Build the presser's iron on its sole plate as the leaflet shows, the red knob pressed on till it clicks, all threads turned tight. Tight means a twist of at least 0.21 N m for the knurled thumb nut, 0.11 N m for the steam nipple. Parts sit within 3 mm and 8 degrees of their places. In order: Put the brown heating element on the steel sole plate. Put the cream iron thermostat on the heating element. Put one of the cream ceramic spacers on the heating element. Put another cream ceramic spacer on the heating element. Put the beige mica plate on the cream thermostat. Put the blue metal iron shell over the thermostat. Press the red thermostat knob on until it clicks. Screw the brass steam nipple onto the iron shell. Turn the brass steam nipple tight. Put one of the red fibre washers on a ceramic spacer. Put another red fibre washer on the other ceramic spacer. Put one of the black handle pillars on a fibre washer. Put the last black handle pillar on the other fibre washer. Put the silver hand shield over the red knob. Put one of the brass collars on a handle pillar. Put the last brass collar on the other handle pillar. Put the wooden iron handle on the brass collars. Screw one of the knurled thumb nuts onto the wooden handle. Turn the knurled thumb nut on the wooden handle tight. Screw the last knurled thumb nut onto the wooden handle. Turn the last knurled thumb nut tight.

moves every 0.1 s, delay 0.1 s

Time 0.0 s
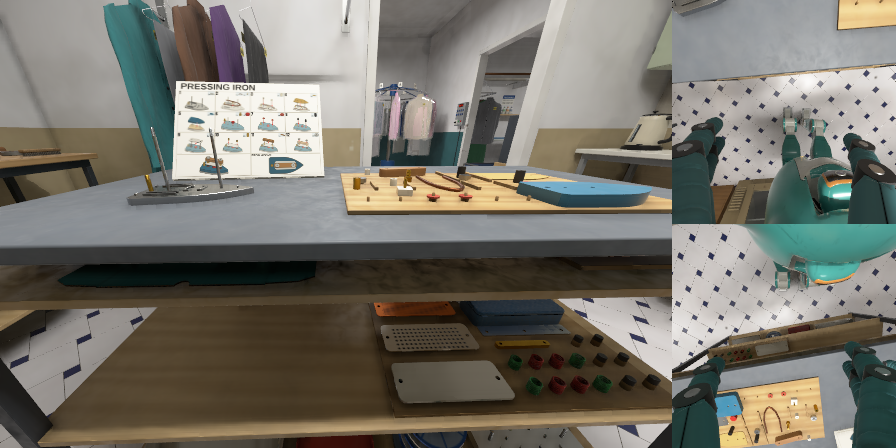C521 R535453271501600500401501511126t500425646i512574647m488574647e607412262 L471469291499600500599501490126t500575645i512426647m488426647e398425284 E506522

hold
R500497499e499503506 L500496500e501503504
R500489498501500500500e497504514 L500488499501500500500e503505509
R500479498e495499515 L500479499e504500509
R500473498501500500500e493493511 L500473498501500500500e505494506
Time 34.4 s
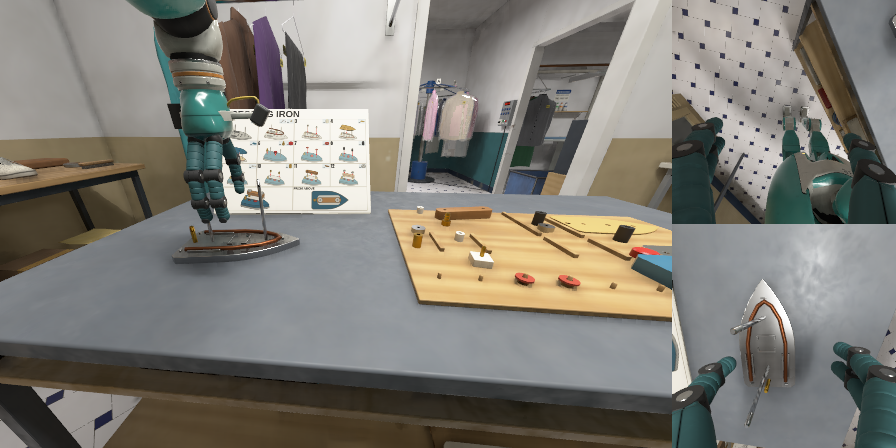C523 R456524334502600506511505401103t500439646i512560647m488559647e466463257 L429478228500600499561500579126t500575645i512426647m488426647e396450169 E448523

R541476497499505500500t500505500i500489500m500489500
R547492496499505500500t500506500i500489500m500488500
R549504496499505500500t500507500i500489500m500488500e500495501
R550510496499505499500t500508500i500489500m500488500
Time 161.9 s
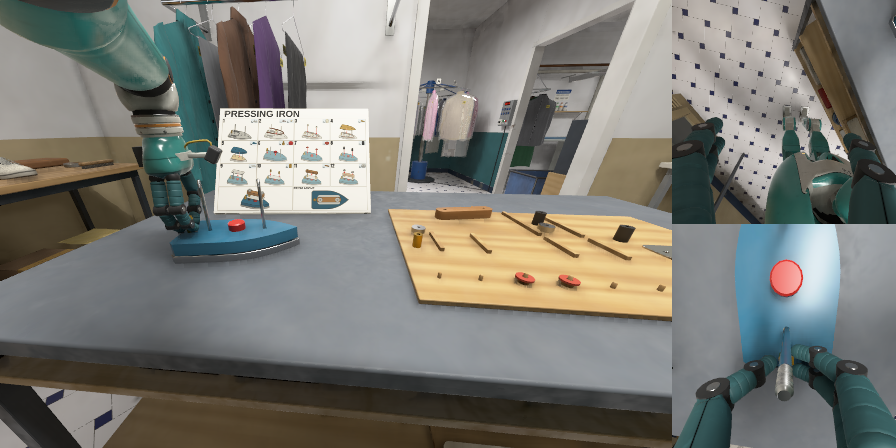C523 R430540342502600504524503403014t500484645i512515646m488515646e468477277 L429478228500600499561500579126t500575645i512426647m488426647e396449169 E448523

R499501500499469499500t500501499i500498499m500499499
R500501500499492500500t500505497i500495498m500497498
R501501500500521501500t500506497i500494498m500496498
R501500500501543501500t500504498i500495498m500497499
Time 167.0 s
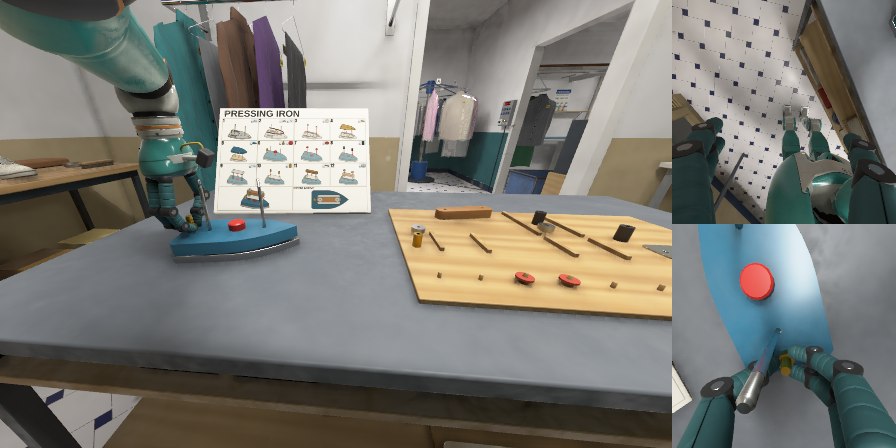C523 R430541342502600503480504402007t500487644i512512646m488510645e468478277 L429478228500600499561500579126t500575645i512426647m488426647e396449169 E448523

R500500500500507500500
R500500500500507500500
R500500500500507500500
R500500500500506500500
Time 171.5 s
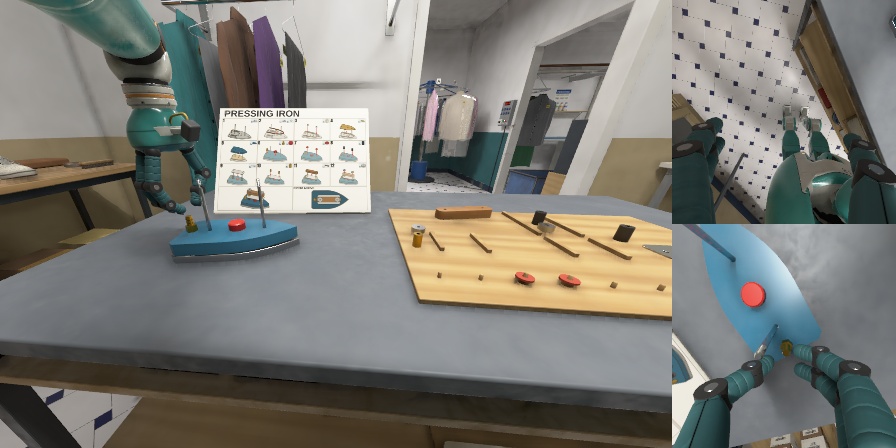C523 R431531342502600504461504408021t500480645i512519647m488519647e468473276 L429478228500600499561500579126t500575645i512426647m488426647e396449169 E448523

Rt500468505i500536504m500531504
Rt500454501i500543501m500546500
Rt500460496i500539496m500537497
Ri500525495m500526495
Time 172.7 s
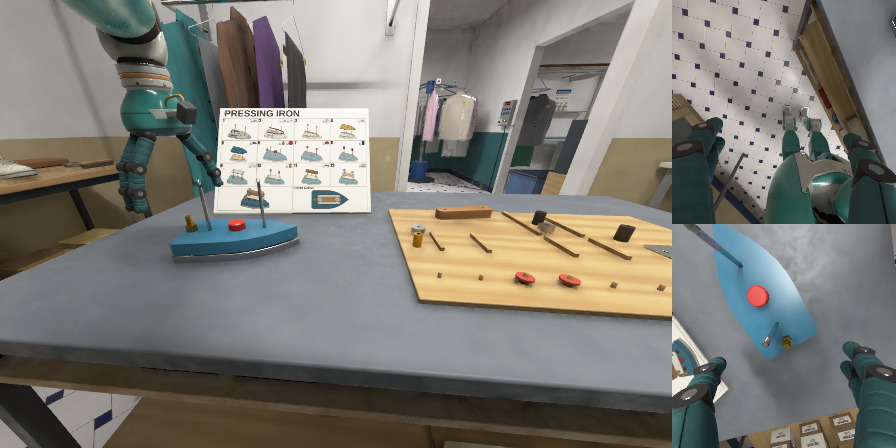C523 R431523342502600504461504408121t500430646i512569647m488568647e467470276 L429478228500600499561500579126t500575645i512426647m488426647e396449169 E448523

R536483495t500509500i500489500m500489500
R550498493499499500500t500506500i500489500m500489500
R555503492499498500500t500506500i500489500m500489500
R555505492t500506500i500489500m500489500e499503481
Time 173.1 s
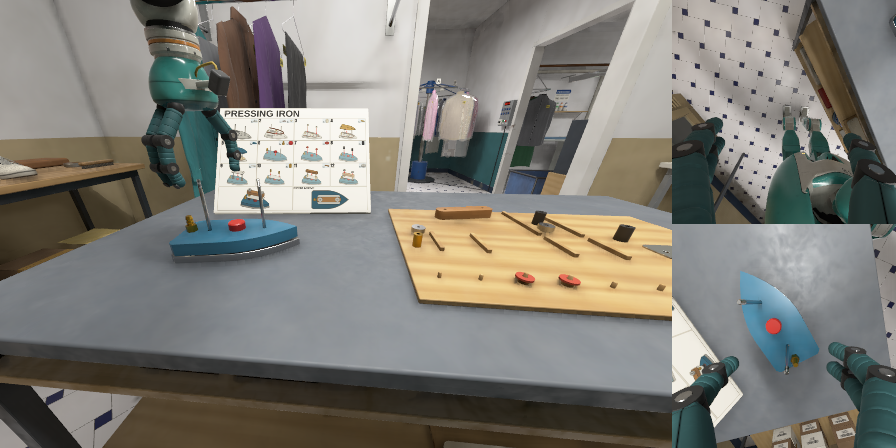C523 R450517340501600503462503408093t500443646i512553647m488552647e466468266 L429478228500600499561500579126t500575645i512426647m488426647e396449169 E448523

R555507493499499499500t500507499i500489496m500489495
R555508493499498499500t500507500i500489493m500488491
R554512493t500508500i500487486m500487485
R553513493499499499500t500509496i500488487m500489488
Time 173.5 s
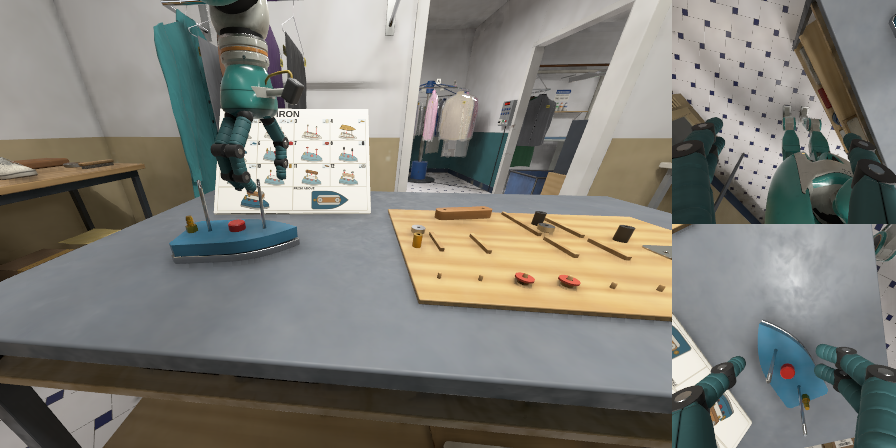C523 R471520337501600503464503407072t500450646i512540642m488538640e466470262 L429478229500600499561500579126t500575645i512426647m488426647e396450169 E448523

R554514493499498499500t500509493i500489491m500490493
R554514493t500509490i500490497m500490498
R553515493500499500500t500512487i500494499m500494499e500505512
R552515493499499500500t500511491i500495500m500495500
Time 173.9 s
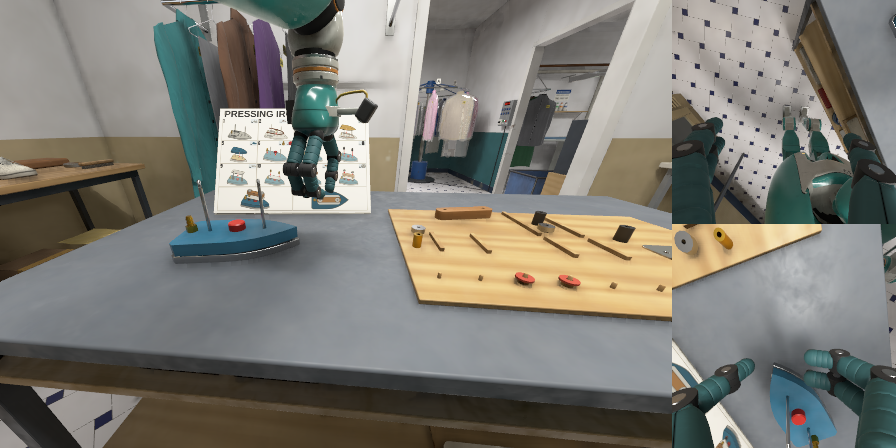C523 R494526334501600502466502406046t500462637i512526631m488525631e466474263 L429478228500600500561500579126t500575645i512426647m488426647e396450169 E448523

R553514493499499500500t500508495i500496500m500496500
R553514493t500506498
R553515493500498499500t500505500
R553515493499498499500t500506500
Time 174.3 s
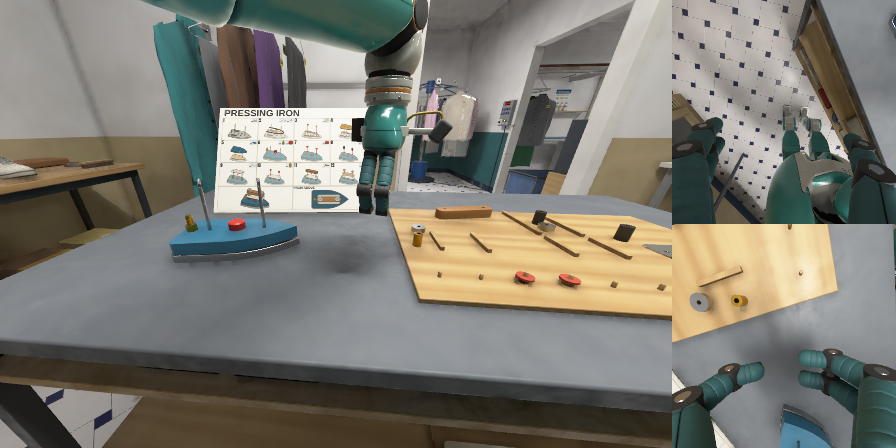C523 R520532331500600501468501405030t500474629i512521631m488521631e468478276 L429478228500600500561500579126t500575645i512426647m488426647e396449169 E448523

R553514493499498500500t500505499i500499499m500499499
R551514493t500503500i500499500m500500499e518511544
R549513493500499500500t500500499i500498499m500499499
R541511495500499500500t500500501i500500501m500501500
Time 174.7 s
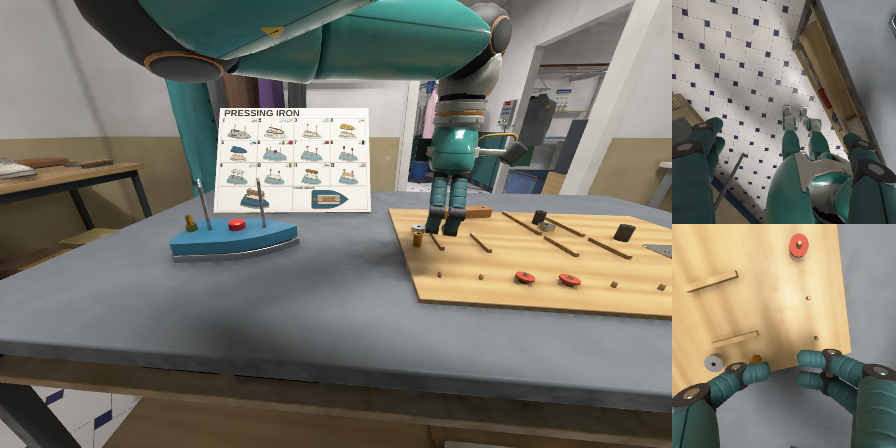C523 R540538328500600500470500405025t500478629i512520630m488520630e473482291 L429478228500600500561500579126t500575645i512426647m488426647e396449169 E448523

R530508496i500501500
R517504498i500501500
R506501499
hold
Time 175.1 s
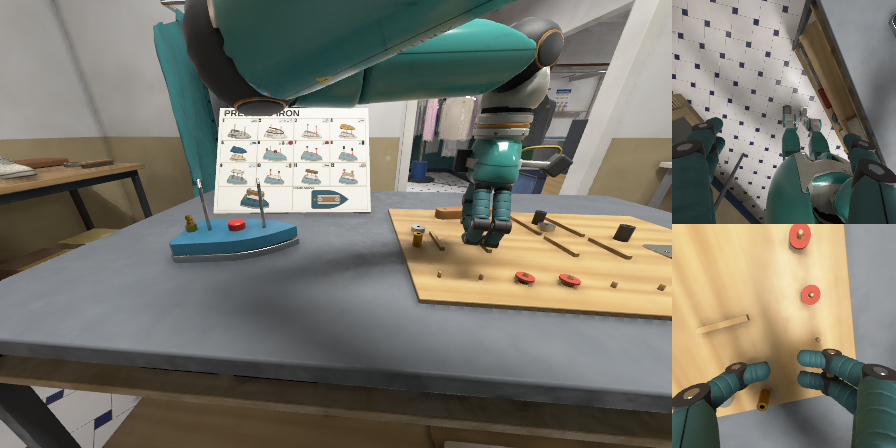C523 R551541327500600500470500405025t500478630i512521631m488521630e480486303 L429478228500600500561500579126t500575645i512426647m488426647e396449169 E448523

Rt500500499
R500500500
B501501496
B505505483
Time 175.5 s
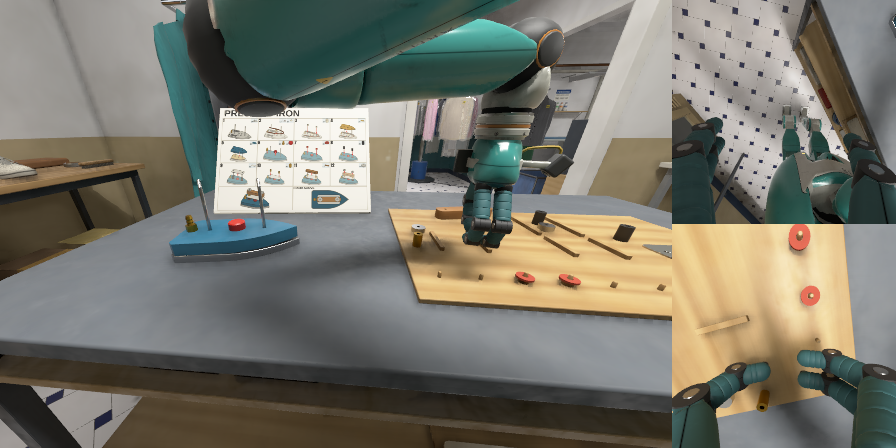C523 R552541326500600500470500405025t500478629i512521630m488521630e480487303 L429478229500600499561500579126t500575645i512426647m488426647e396449169 E448523

B511511465
B517516449
B520518439
B520519437
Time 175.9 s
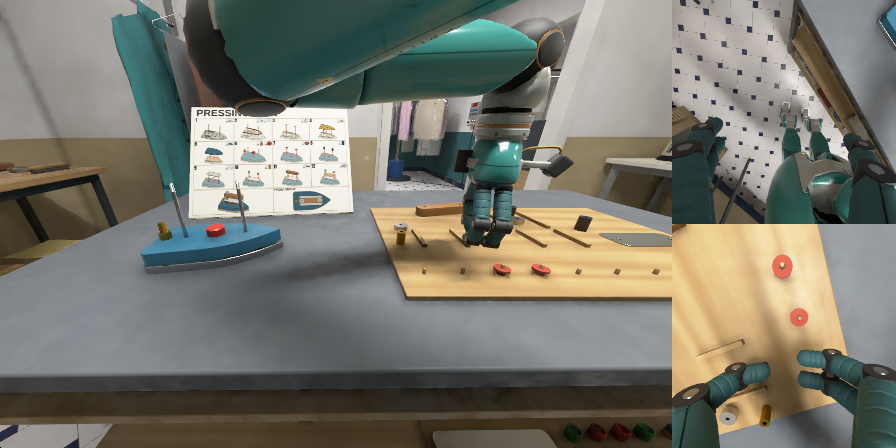C523 R555541328500600500464500407025t500478629i512521630m488521630e482488309 L426479238500600499566500575126t500575645i512426647m488426647e390450181 E448523

B519518441
B516515450
B511510465
B505505483
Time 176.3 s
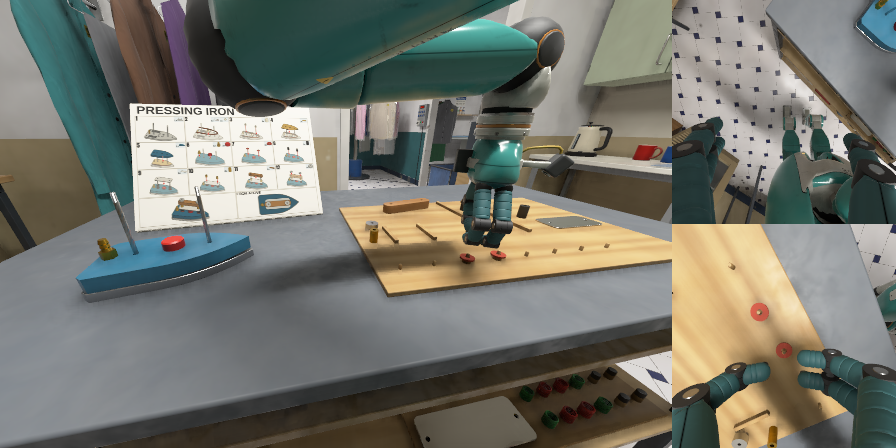C522 R556540330500600500468500405025t500478629i512521630m488521630e484486308 L431477234500600499563500578126t500575645i512426647m488426647e399448174 E448523

hold
hold
hold
hold
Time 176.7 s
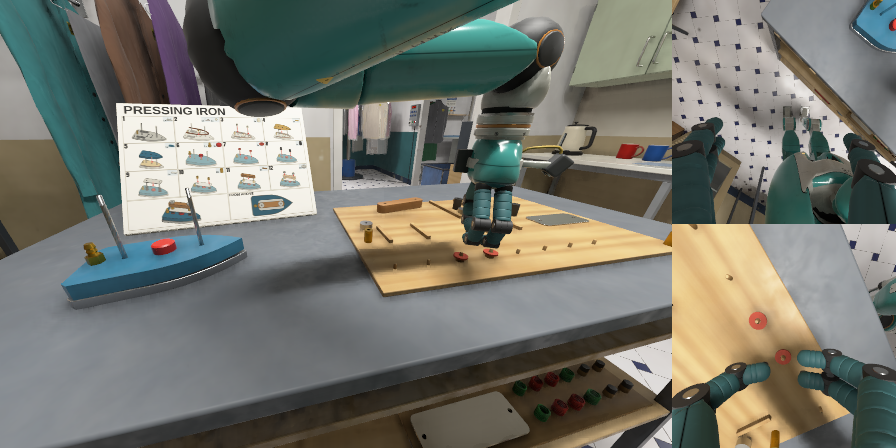C522 R555540330500600500470500405025t500478629i512521630m488521630e484486307 L432477233500600499562500579126t500575645i512426647m488426647e399448174 E448523

hold
hold
hold
R498506502499499501500
R495513504497499501500
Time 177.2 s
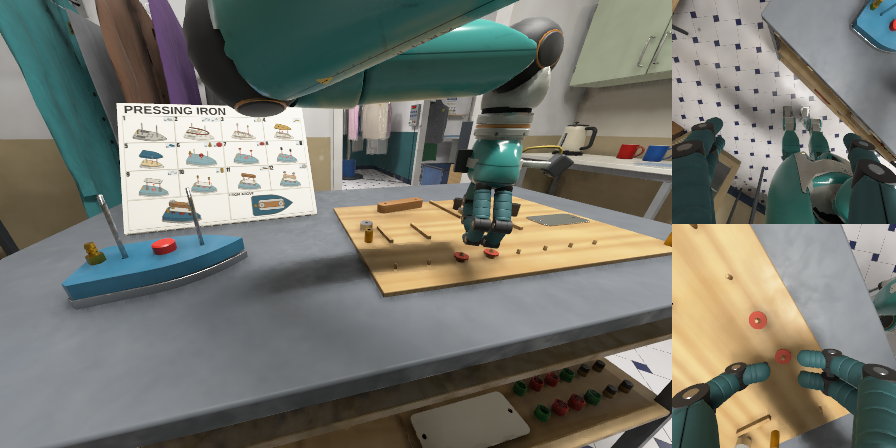C522 R555540330500600500470500405025t500478629i512521630m488521630e484486307 L432477233500600499562500579126t500575645i512426647m488426647e399448174 E448523

R495518504497499501500
R497520503
R499519501
R500515500
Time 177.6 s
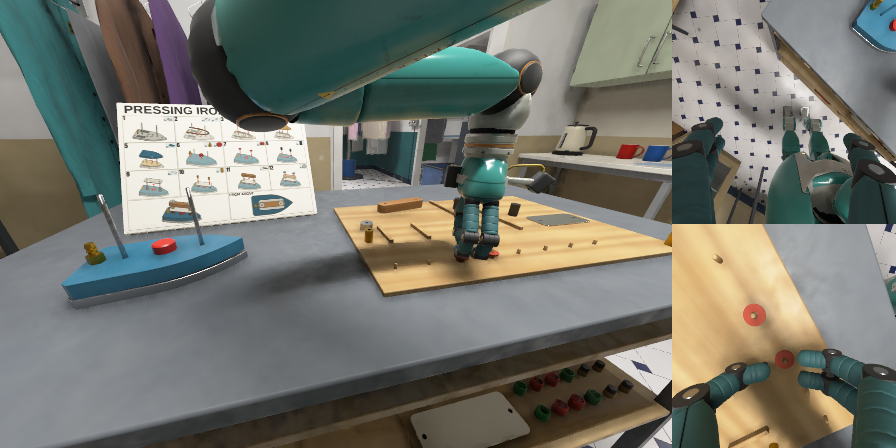C522 R554548332499600497471497404025t500478629i512521630m488521630e485491306 L432477233500600499562500579126t500575645i512426647m488426647e399448174 E448523

R500508500
R500503500
Rt500500501
Rt500504501i500496500m500496501
Ri500495500
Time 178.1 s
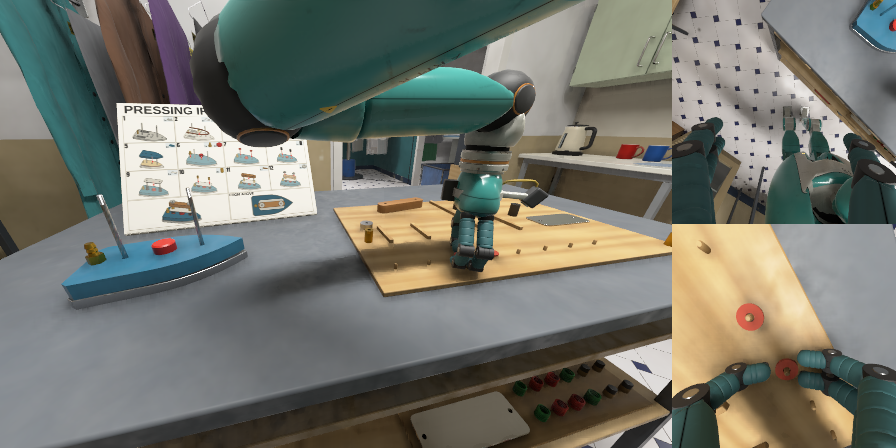C522 R554551332499600497471497404025t500478629i512521630m488521630e485492306 L432477233500600500562500579126t500575645i512426647m488426647e399448174 E448523

R500501499499499500500i500495500m500495500
Rt500503501i500495500m500495500
Ri500495500m500495500
Rt500503500
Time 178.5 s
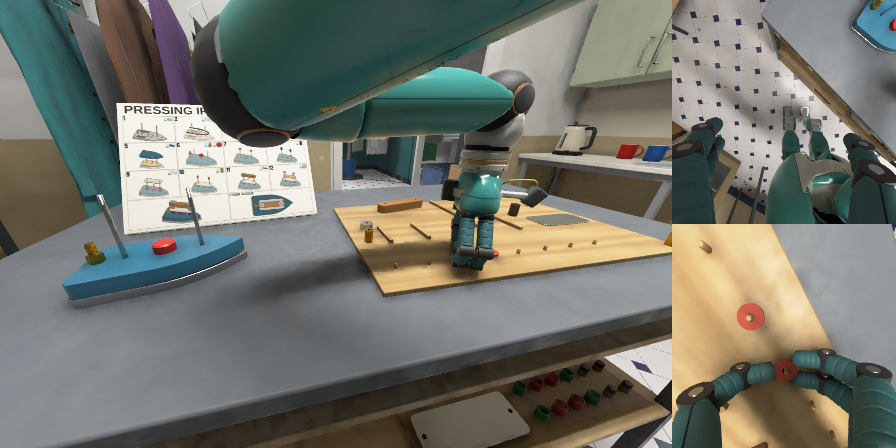C522 R554551332499600497472497404016t500482629i512516631m488516631e485492306 L432477233500600499561500579126t500575645i512426647m488426647e399448174 E448523

Rt500499500i500499500m500499500
Rt500500499i500499499m500498499
Rt500501499i500498498m500498498
Rt500503499i500497498m500497498
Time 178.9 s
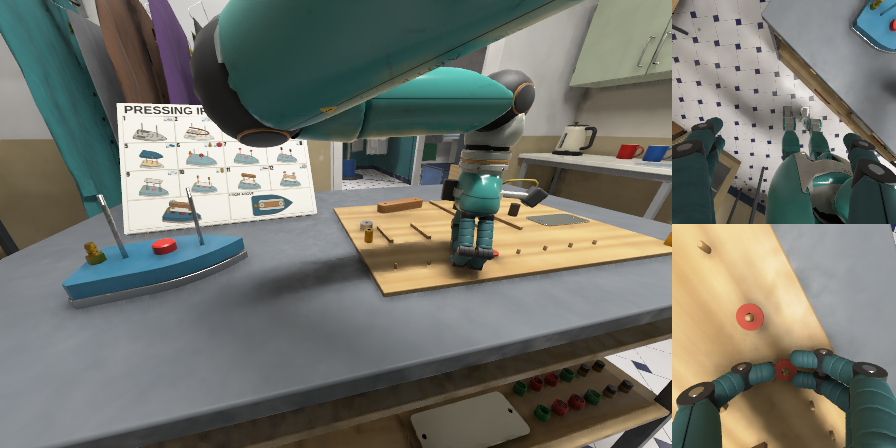C522 R554551332499600497472497404013t500483629i512514631m488513631e485492306 L432477233500600499562500579126t500575645i512426647m488426647e399448174 E448523

Ri500497499m500497499
hold
hold
R500493500
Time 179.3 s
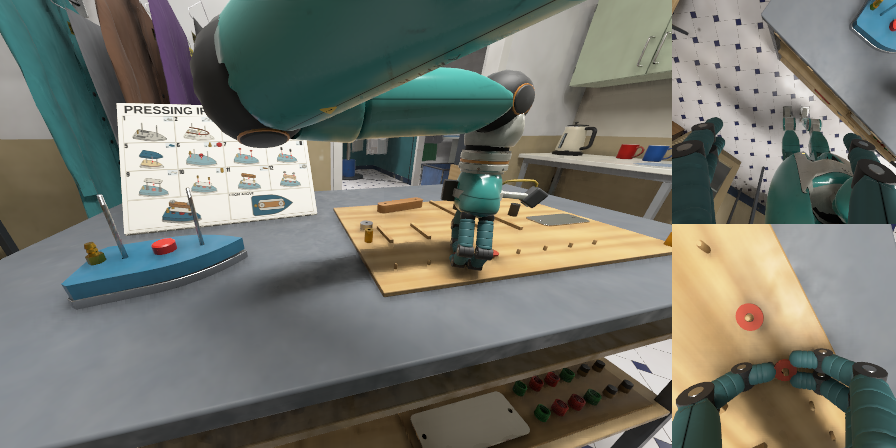C522 R554551332499600497472497404012t500484628i512513630m488513630e485492306 L432477233500600499562500579126t500575645i512426647m488426647e399448174 E448523

R498484500
R490475500500499500500
R479471500500497500500
R465476500500494500500
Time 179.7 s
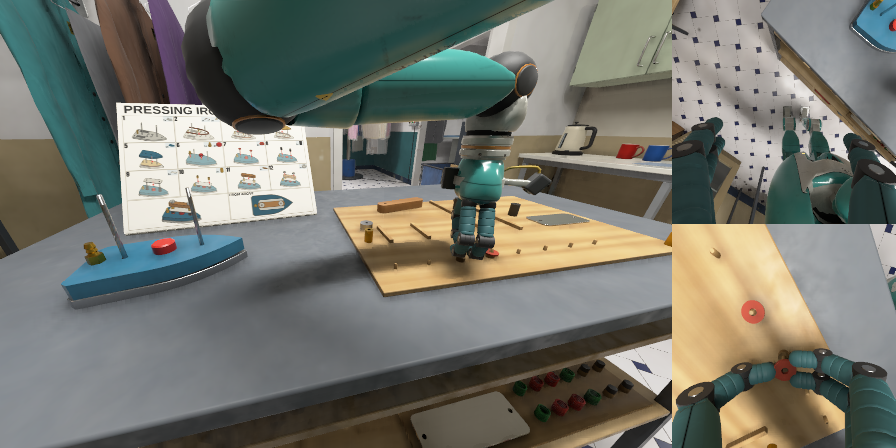C522 R552545331499600497472496404012t500483629i512513630m488513630e483488305 L432477233500600499562500579126t500575645i512426647m488426647e399448174 E448523

R454484499500492500500
R449487499500491500500
R449487500500491500500
R449487500500490500500e488485457
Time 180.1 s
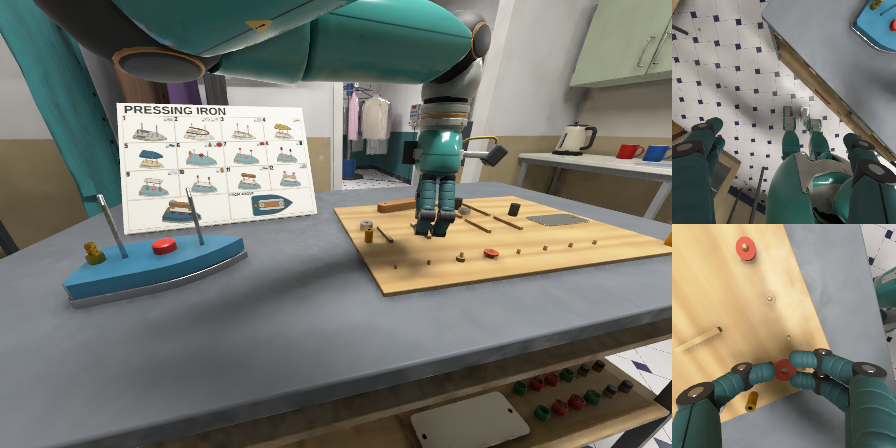C522 R531536331500600497485497401012t500483629i512513630m488513630e473480283 L432477233500600499562500579126t500575645i512426647m488426647e399448174 E448523

R449488499500491500500e490478461
R449488499500491500500e493476465
R449488499499491500500e496475469
R449487499500491501500e499474473
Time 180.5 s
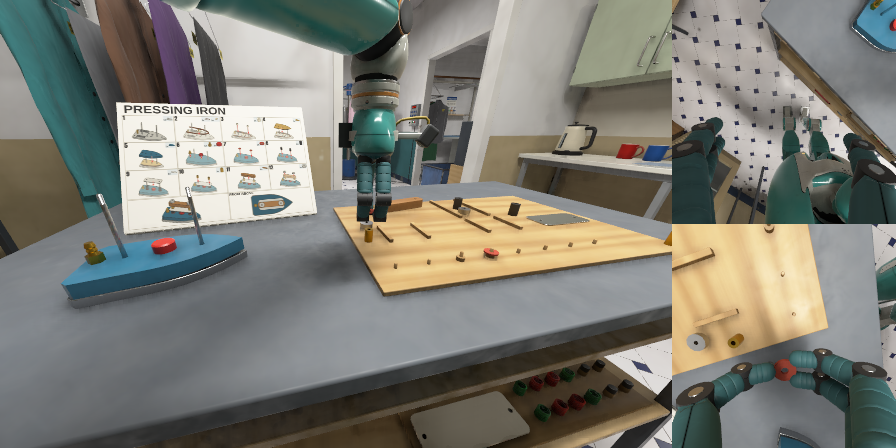C522 R511531331500600497497497400012t500483629i512513630m488513630e470473271 L432477233500600499561500579126t500575645i512426647m488426647e399448174 E448523

R449487499500491501500e500473477
R449488499500491500500e501480482
R449487500500491500500e501487486
R449487499500491501500e502484491
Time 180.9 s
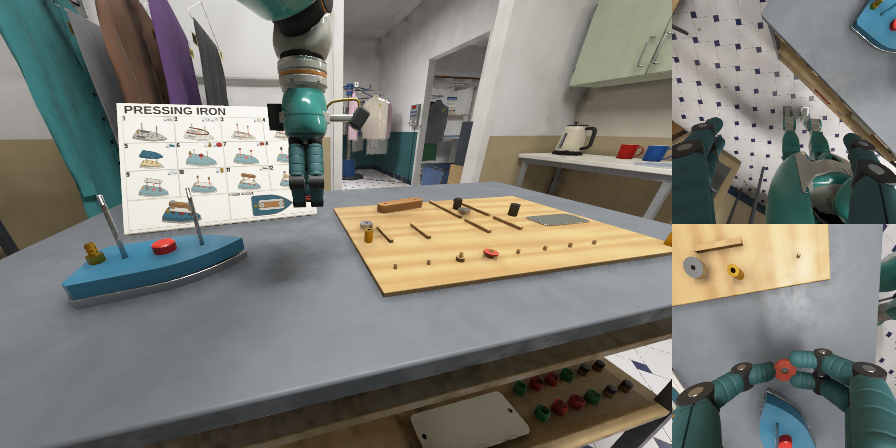C522 R489525331501600497510497401012t500483629i512513630m488513630e469462261 L432477233500600499562500579126t500575645i512426647m488426647e399448174 E448523

R449488499500491501500e501485495
R449488500500491501500e501491499
R449492499500491500500
R451493500500491500500
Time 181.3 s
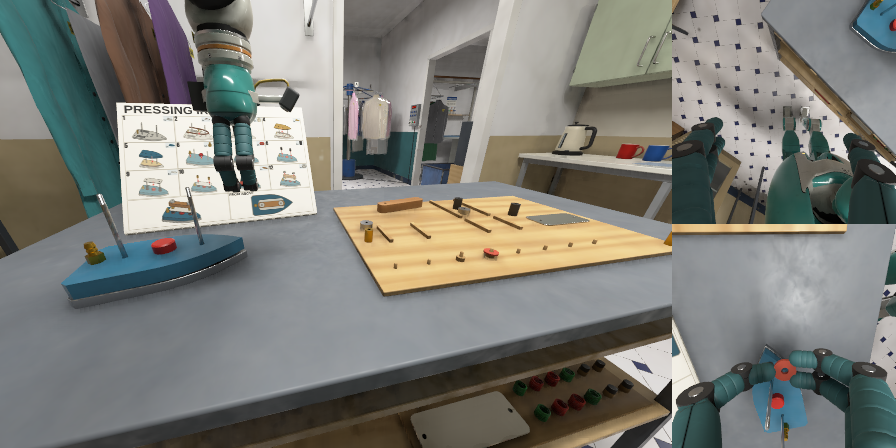C522 R464519330501600496526496403012t500483629i512513630m488513630e470457258 L432477233500600499561500579126t500575645i512426647m488426647e399448174 E448523

R456499499500492501500
R466501500500494501500
R478502500500496501500
R490502500
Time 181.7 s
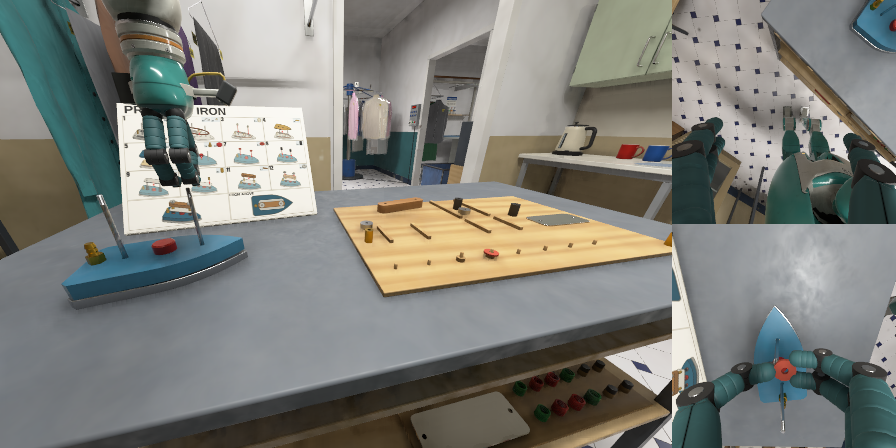C522 R448519330502600497535496406012t500483629i512513630m488513630e470458261 L432477233500600499562500579126t500575645i512426647m488426647e399448174 E448523

hold
R500500500
hold
hold
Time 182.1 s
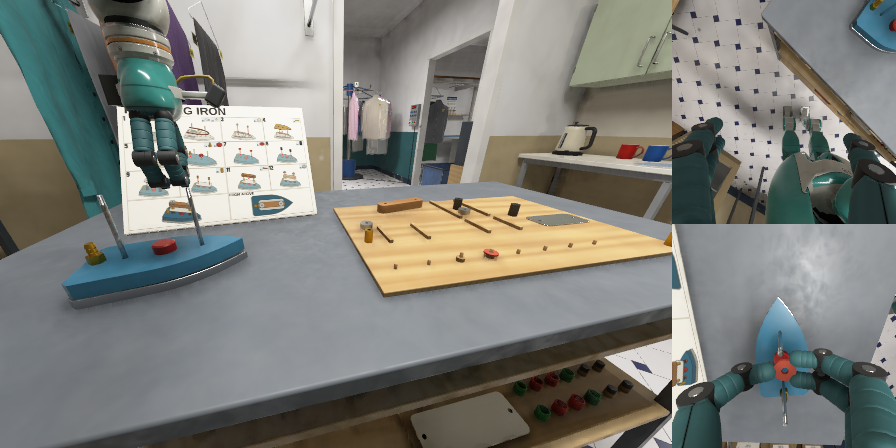C522 R445519330501600497537497407012t500483629i512513630m488513630e470458262 L432477233500600500562500579126t500575645i512426647m488426647e399448174 E448523

R502501501
R503502502
R504502503
R504502504
R504504503500500499500
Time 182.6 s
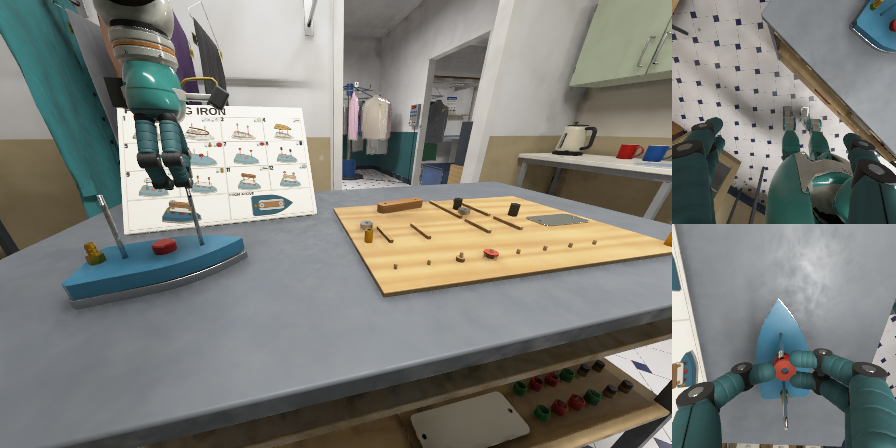C522 R446520331501600497537497407012t500483629i512513630m488513630e470459262 L432477233500600499562500579126t500575645i512426647m488426647e399448174 E448523

R503505502
R501505501
R500505500
R500506500
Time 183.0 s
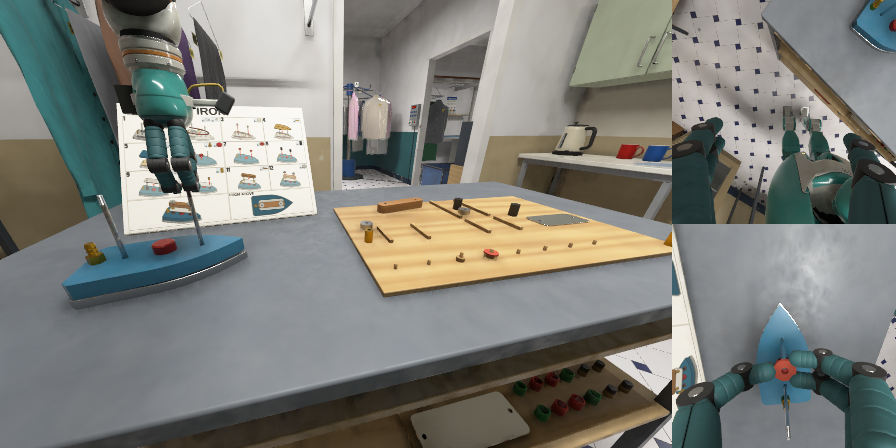C522 R447522332502600497537496407012t500483629i512513630m488513630e470459263 L432477233500600499562500579126t500575645i512426647m488426647e399448174 E448523

R500506500
hold
hold
hold
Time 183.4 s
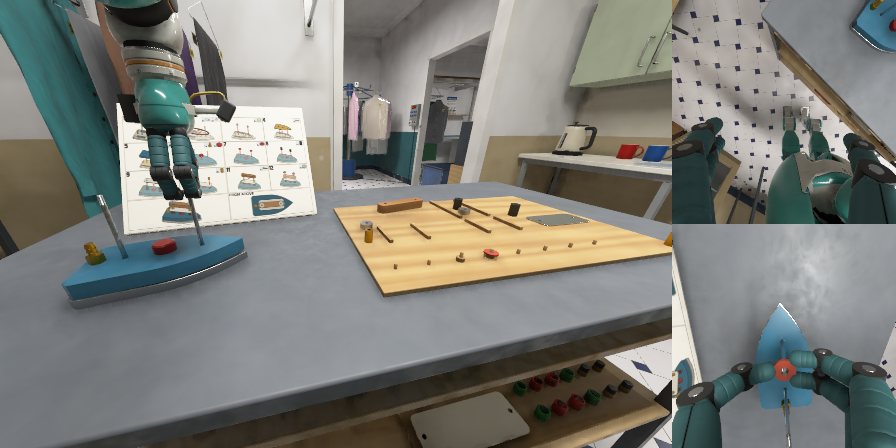C522 R447524332502600497537496407012t500483629i512513630m488513630e470461263 L432477233500600499562500579126t500575645i512426647m488426647e399448174 E448523

R500506500
R500512500
R500520500
R500525500
